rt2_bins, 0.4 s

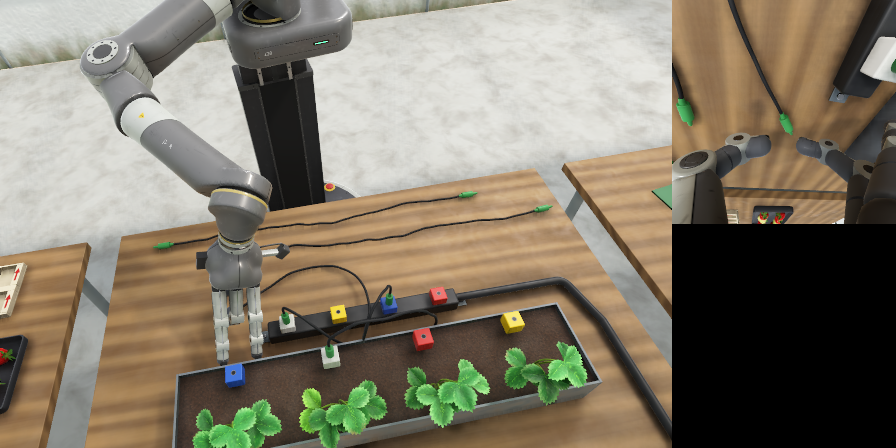R 614 -250 863, 5 -31 -95, 100 2 5, 29, tips 0 -28 158, 30 124 157, 0 25 160, -30 125 157. Base. Camera 1091 -137 1621, -61 15 -78, 30 95 -5

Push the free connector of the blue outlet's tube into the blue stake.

0 129 131 117 128 128 128 206 128 128 128 128 128 128 128 128 128 128 128 128 128 128 128
